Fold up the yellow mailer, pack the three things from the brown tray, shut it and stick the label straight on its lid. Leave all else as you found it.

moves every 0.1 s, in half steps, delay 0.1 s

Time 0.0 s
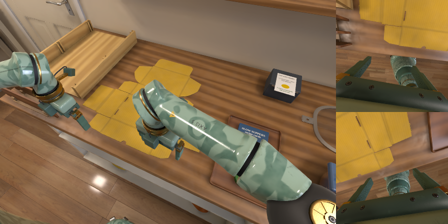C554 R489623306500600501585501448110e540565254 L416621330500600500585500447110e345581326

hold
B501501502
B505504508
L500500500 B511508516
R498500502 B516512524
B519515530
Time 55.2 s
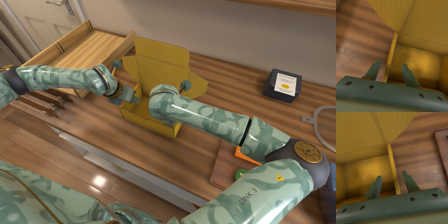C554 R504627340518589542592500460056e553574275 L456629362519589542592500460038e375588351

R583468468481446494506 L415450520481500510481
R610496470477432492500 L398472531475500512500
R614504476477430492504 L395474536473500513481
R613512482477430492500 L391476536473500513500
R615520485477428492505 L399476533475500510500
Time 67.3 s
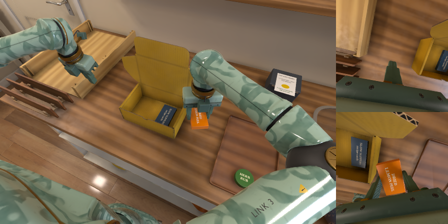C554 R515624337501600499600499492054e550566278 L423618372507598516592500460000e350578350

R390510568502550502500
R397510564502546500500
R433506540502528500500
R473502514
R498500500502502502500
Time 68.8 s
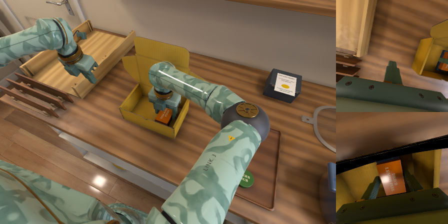C554 R492647353500600500591500458066e535576296 L423618372507598516592500460000e349578350

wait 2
R500446500
R502396498
R505384493500498500500
R514412483498492500505
R536446459498480500500
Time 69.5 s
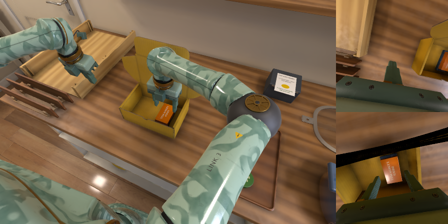C554 R493629352500600501591500459067e537565294 L423618372507598516592499460000e349578350

R560474432498468500504
R578488411500460500500
R587492402498456500503
R591498399498450500500
R589506401498444500500
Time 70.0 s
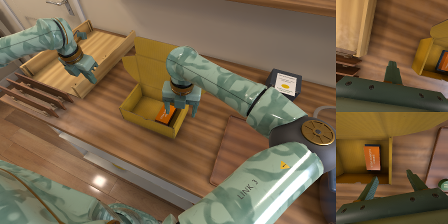C554 R511623332500600501599500490078e555566270 L423618372507598516592499460000e349578350

R590514403498438500500
R590520407498432500500
R589526414498428500500
R585528418498428500500
R585528420498428500500
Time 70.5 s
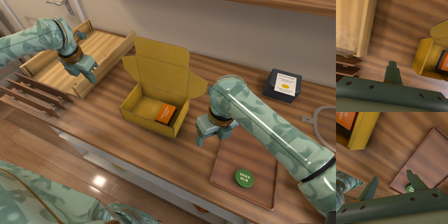C554 R534628309500600501588500547078e563573240 L423618372507598516592499460000e349578350

R585528420500428498500
R583528420500430498500
R577526425500434498500
R550516451500456500500
R518506482
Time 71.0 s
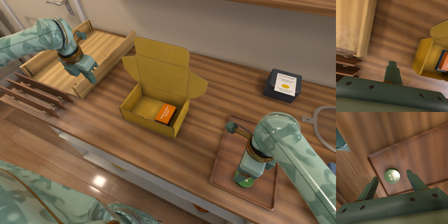C554 R555635289500600500545500589078e561575217 L423618372507598516592499460000e349578350

hold
hold
R502532498498500498500
R501562494
R502568496
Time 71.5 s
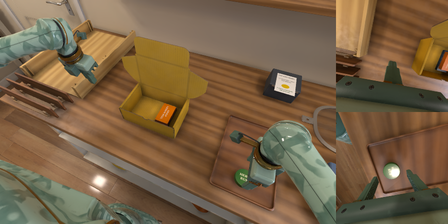C554 R556640289500600499542501591078e561575218 L423618372507598516592500460000e349578350

R500552498
R500528498
R500510498
hold
R498498500500500500475
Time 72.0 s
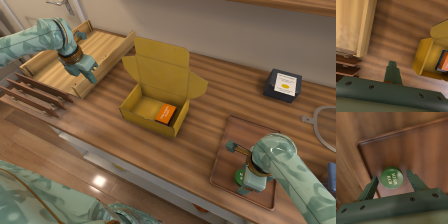C554 R557649288500600499542501591078e562576219 L423618372507598516592500460000e349578350

hold
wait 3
R500500500500500500494
hold
hold
R496458502500504500500
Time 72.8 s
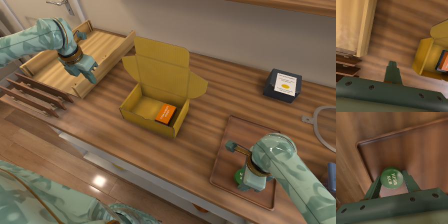C554 R556649288500600499542501591057e562576219 L423618372507598516592500460000e349578350

R489420509500510500500
R472418523500524500500
R451444541500538500500
R435462558500554498500
R422468567500564500500e510492587
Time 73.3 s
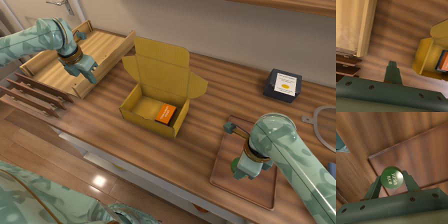C554 R547633296501600500565500576057e563576226 L423618372507598516592500460000e349578350

R416468570500568500500
R416468570500568500500
R416470570500568500500
R414472572500568500500
R409478577502564500500
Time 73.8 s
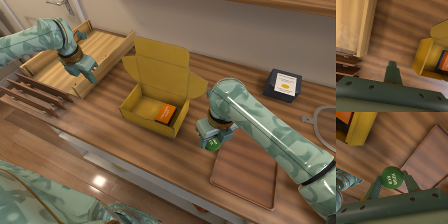C554 R525626315501600499597500525057e562571253 L423618372507598516592500460000e350578350

R403484579502556500500
R401492579502546500500
R401500577502538500500
R401504577502532500500
R401506577502530502500
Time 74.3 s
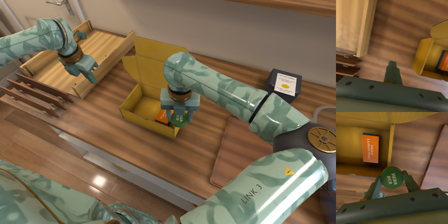C554 R500624335501600498599498485057e547565283 L423618372507598516592500460000e350578350

R401508577502528502500
R401508579504528500500
R401508579504528500500
R406506573502528502500
R440504546502518502500
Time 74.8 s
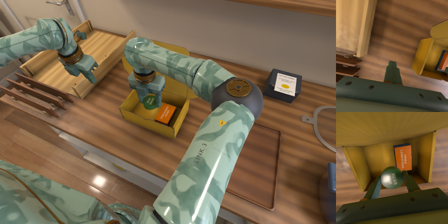C554 R474626355501600498592498460057e523564304 L423618372507598516592500460000e350578350

R478502518
hold
hold
hold
hold
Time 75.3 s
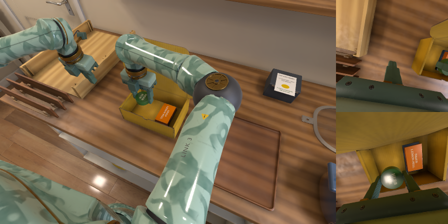C554 R471627358500600499591499458057e520564305 L423618372507598516592500460000e350578350

R497540494
R497580492
R497600492
R498594496
R498570496
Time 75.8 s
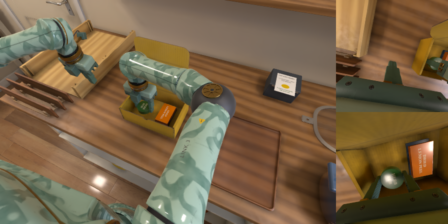C554 R470645357500600499591499458057e519575306 L423618372507598516592500460000e349578350

R500540498502500500511
R502516498
hold
hold
hold
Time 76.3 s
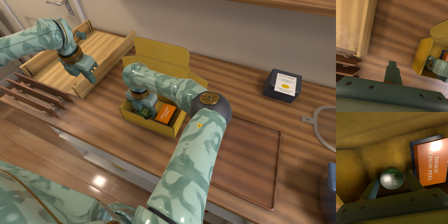C554 R470650356500600500591500458067e519578306 L423618372507598516592500460000e349578350

hold
R500454500
R500406500
R500374502
R504374500500500498486
R520376498502500498500
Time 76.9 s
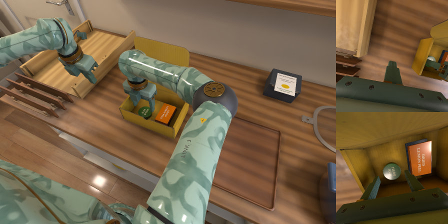C554 R470632357500600500591500458068e520565305 L423618372507598516592500460000e349578350

R534380499506500497472
R544382500508500495500
R548382500510500495485
R548382502510500495500
R548384502510502495486
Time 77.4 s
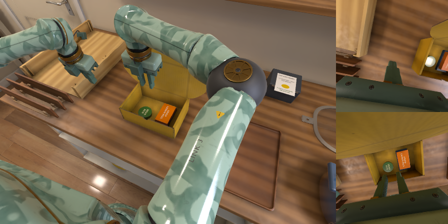C554 R480601357503600507591500458023e526547297 L423618372507598516592499460000e349578350

R546386500508502495500
R546390502508500495493
R543410514508500495500
R541438530506500495500
R541470558
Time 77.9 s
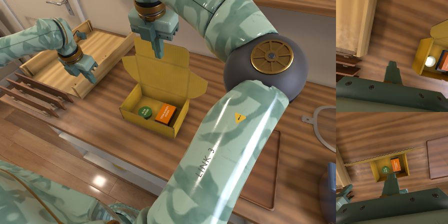C554 R492575359507599514590500457000e525536292 L423618372507598516592500460000e349578350

R541490577
R529502556
R510502521
hold
hold
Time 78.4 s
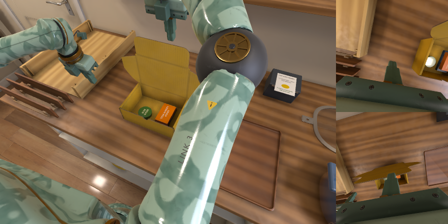C554 R499573371508599514591499458000e518539298 L423618372507598516592500460000e349578350

R500498500502500500500
hold
R502510498
R501530494502498500500
R499538486
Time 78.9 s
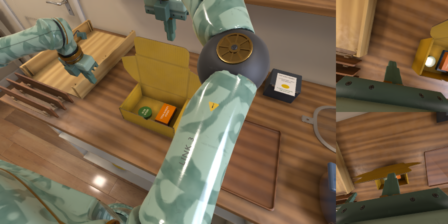C554 R499574371508599515591499458000e520540297 L423618372507598516592499460000e349578350

R492526475
R485520463
R482524455
R480532452
R477540446
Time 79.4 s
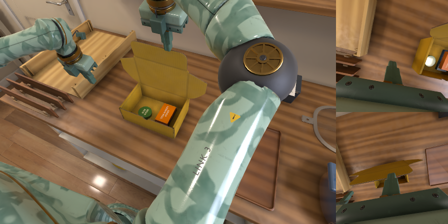C554 R495577362508598518591500458000e528539291 L423617372508598516592499460000e349578350

R477548444
R479552448
R482554453e525520490
R482558455e524526494
R484564461
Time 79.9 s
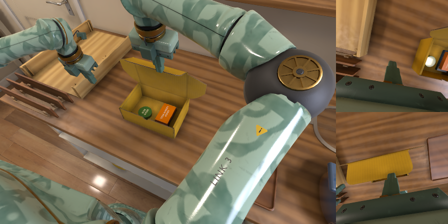C554 R489588349508598517591500458000e535542287 L423618372507598516592499460000e349578350

R487568469
R490572475
R492570481
R497556488
R499530494
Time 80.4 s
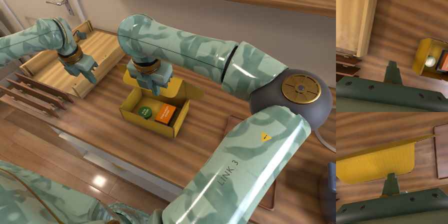C554 R486605342508598516591500458000e538550288 L423618372507598516592499460000e349578350

R500496498
R500464498
R500442496
R498434496
R511430493502498502500 L504494504504514498510
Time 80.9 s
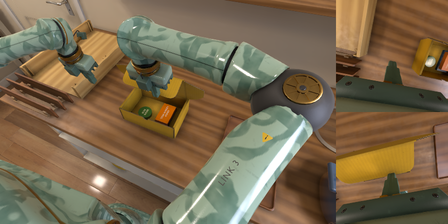C554 R486599342508598516591500458000e537544286 L423618372507598516592500460000e349578350

R533424487502492502500 L509484511509542489508
R555436489508476501511 L514478517512562483503
R566466500514454503500 L514474521514568481500
R573494507520438502520 L516474523514568481506
R575504511522432502500 L516476523512570481500
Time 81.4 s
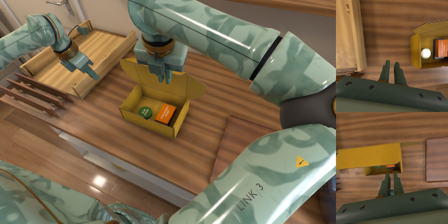C554 R498585341501597525598504481020e548548274 L426613376526595517566495425019e346586348

R575504511524430502509 L516476521512570481506e503538494
R575504511524430502500 L514474519514570481500
R573506511524430502508 L516474521514570481507
R572512514524430504500 L516474521514568481500
R566524516524430504503 L516476521514568481506
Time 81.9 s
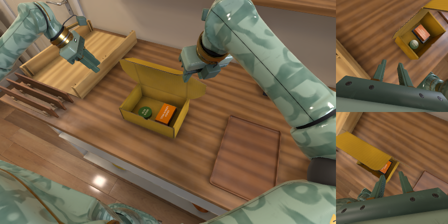C554 R517587344478589539590504543037e559566261 L430606382549587502507498400032e349592348

R558538519524430502500 L516476521514568481500
R550554520524430502500 L534480525512558483500
R544568522524430502500 L565492534509540487500
R532560519520444502500 L571502530505522493500
R515532511512472501500 L541502514
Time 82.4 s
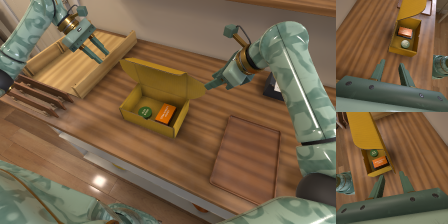C554 R531600349451580534548492587040e559579262 L441602389558580483460510409038e366591351

L508498503502500500503
hold
L498500498
R502500500500500500500
hold
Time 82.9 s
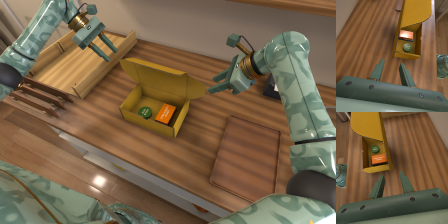C554 R532602350449579534542489590040e559580262 L444603390558580483459510410041e368590351

hold
hold
hold
hold
R479514508498498500486 L523516488500502500485
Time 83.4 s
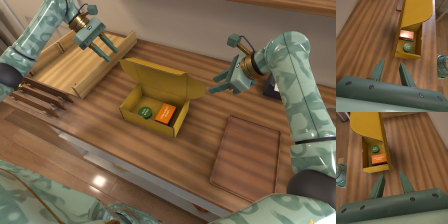C554 R532602350449579533542489590040e559580262 L444603390558580483459511409041e368590351

R459528516498498498478 L544530480500504500477
R465528513 L541528482500504500500
R483514508500498500460 L519512492500502500482
L506502495
R498498498500500500500
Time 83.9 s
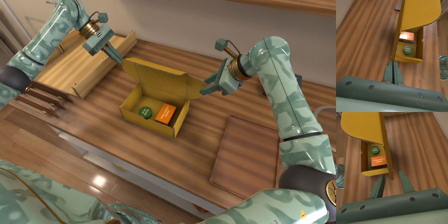C554 R526607353448580532540490591025e557582266 L451608387557580481457510410002e372593351

hold
hold
hold
R498500498500504500500 L500500496500496500500
R493500489500526504500 L497500486498474498500e473528492
R486502477499552506500 L494502474496448496500e446544485
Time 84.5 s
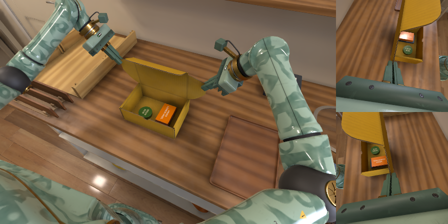C554 R526607353450580534543489590002e558583263 L451608387558580483460510409002e370595350

R475502470499570508500 L495502462494430497500e436546482
R469502471497578508500 L498502460492420497500e444532483
R466502477497582508500 L504502459492418497500e463516489
R462500481495582509500 L510500461494418497500e486500497
R459500488495580509500 L517500462494418497500e513488507
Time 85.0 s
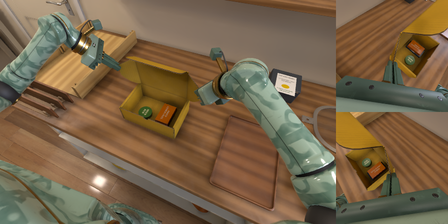C554 R520607346477577560590494543002e562580250 L450608378560578520525505403002e358602347

R457500496495580507500 L523500466492418499500e541474514
R458500504495580507500 L530500471492418499500e568462518
R459500510494580505500 L534500475494418501500
R461500518494578505500 L536500481494420501500
R466500519496572502500 L535500487494428501500
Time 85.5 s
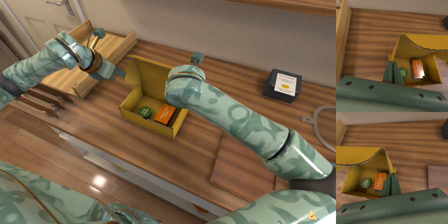C554 R509607346519579559596499471002e554573273 L457608369533579552584501446002e376591351

R479500514498546500500 L524500494498454500500
hold
hold
R500498500
hold
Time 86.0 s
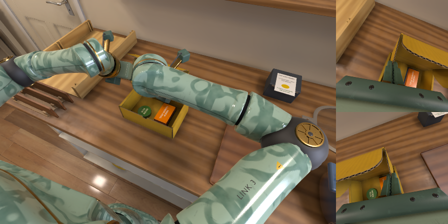C554 R505607348533579551584500447002e548568282 L461607368518579558595500470002e383585351

R500500500498502500522 L498500502500498500522
hold
hold
hold
R502498498500494500500 L498498500500506500500
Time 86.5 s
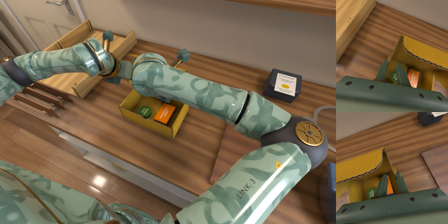C554 R505607348533580550584499446024e548568282 L461608368518580558596500471024e383585351

R513498493500466502500 L486498505500532500500
R529498487500436502500 L471498513500562500500e425564495
R539498486500420500500 L464500521500580500500e411572488
R541496488500418500504 L464496525500582500504e416556486
R546478480500420500500 L452476524502580500500e421526487
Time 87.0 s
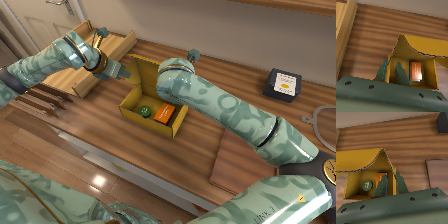C554 R512607346508580559599500488024e559578262 L455608372540580544574500433024e367597349

R557462469498422502510 L440460522498578502507e431500492
R574466477483428508500 L435468540485574511500
R584486498465432507507 L445488561472568523507
R551510526459430494500 L485510558479568534500
R506526542464424479500 L527524532494574541500
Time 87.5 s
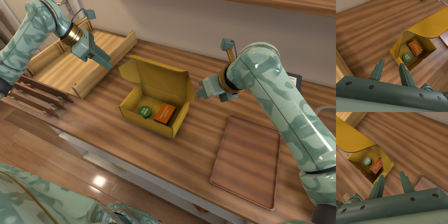C554 R529601343470587538586508550041e560576258 L441602383548587501518491402041e363589351

R470528541469422469500 L552528501506576544500
R451524533471426465500 L557522483510572543500
R444514519473442468500 L551514469508556539500
R445506509475462472500 L543506464505536536500
R448498503482482476500 L539500460507518530500
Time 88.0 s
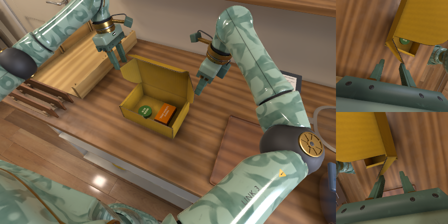C554 R520607351482598497545511588041e545570286 L453608381509598484462488408041e394575349

R452496502486496479500 L535498463508506523500
R466498501495502486500 L524498476507500513500
R478500498503500494500 L511500485508498503500
R485506487517500490500 L498506482519498492500
R482514474531500485500 L491514471533500485500
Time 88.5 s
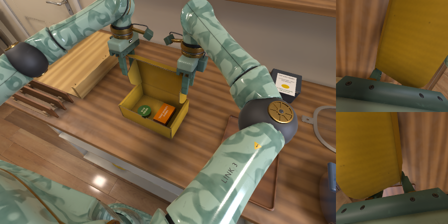C554 R512607351496599491543510590041e542567289 L459608375495599490460489409041e397573348

R476526460543498482500e549542445 L484524457542502478500
R473538450550498479500e549552439 L481534447548502476500e409562516
R471546446543498482500 L479544442540502480500e426556507
R469548447527498491500 L479548442525502488500e450548499
R471548450504498500500 L481548447504502498500
